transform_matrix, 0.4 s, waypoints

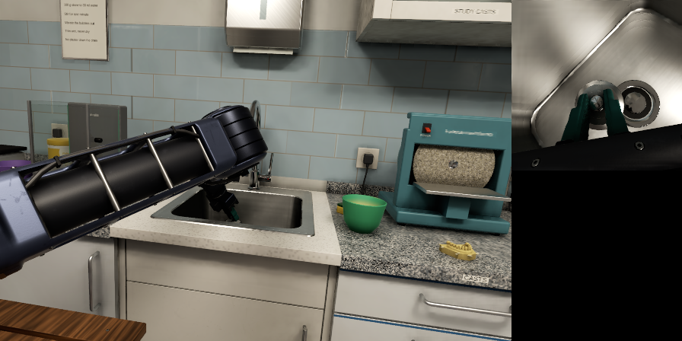R 332 911 100, 35 49 -80, 81 -59 0, 19. Camera 564 -221 499, -14 97 -19, 99 15 6
matrix: 0.469 0.810 0.353 0.332 0.644 -0.587 0.490 0.911 0.604 -0.003 -0.797 0.100; gripper: 0.019

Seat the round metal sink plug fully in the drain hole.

matrix: 0.492 0.788 0.371 0.338 0.627 -0.616 0.477 0.901 0.604 -0.002 -0.797 0.079; gripper: 0.000
